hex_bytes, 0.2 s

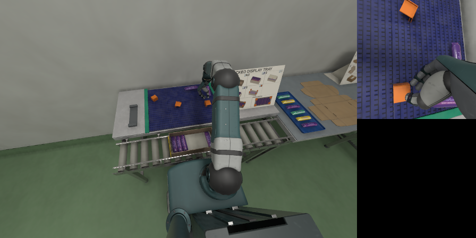R 216 676 666, 50 80 -33, -66 60 46, 18, tips 16 30 124, 21 63 125, 4 63 125. Base. Head -7 56. Camera 1610, 0 83 56, 100 0 0

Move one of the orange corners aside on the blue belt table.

7F781C821813828808D11800800800800800800800800800800800800800800
